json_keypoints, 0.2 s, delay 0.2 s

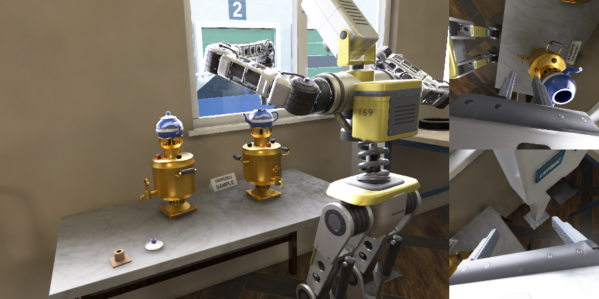R 360 -484 462, 48 -29 -83, -52 -86 -1, 110. L 390 100 468, 1 -3 -100, 100 -1 1, 36. Base. Camera -643 836 565, 87 -45 -22, -47 -88 -6
{"right": {"points": [302.0, -450.0, 561.4, 393.7, -428.7, 462.6, 326.7, -540.1, 461.9]}, "left": {"points": [388.4, 103.6, 588.4, 417.5, 99.7, 468.7, 361.7, 100.2, 468.1]}, "base": [0.0, 0.0, 0.000]}

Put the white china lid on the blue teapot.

{"right": {"points": [302.1, -449.8, 561.4, 393.8, -428.7, 462.6, 326.7, -540.0, 462.0]}, "left": {"points": [365.2, 179.2, 549.0, 393.6, 191.1, 429.7, 337.8, 191.2, 429.5]}}
